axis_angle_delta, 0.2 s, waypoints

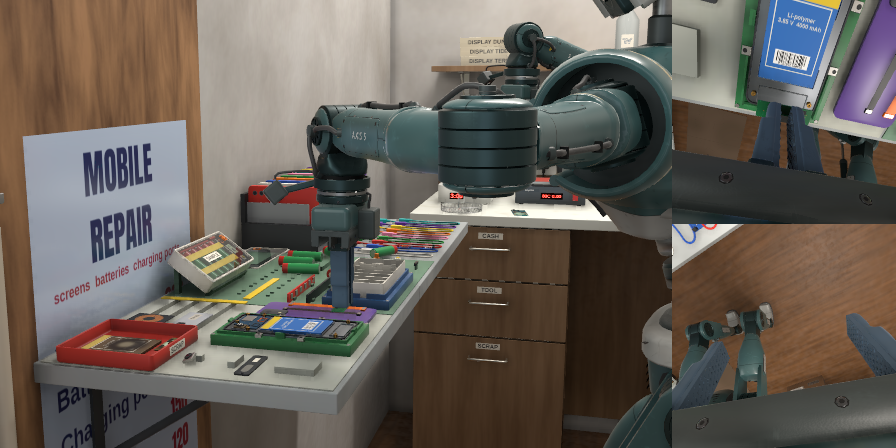R 346 -348 1101, 1 0 -100, 0 -100 0, 110. L 327 372 963, 0 0 -100, 26 -97 0, 8. Base. Camera -188 1239 1230, 51 -84 -17, -86 -52 -1

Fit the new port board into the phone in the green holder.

right position: 0.1 0.0 0.0; rotation: -0.24 0.97 -0.07 0.7
left position: 0.0 0.3 -1.8; rotation: 0.99 0.09 0.07 0.2; gripper: 0.7
base: 0.0 0.0 0.0
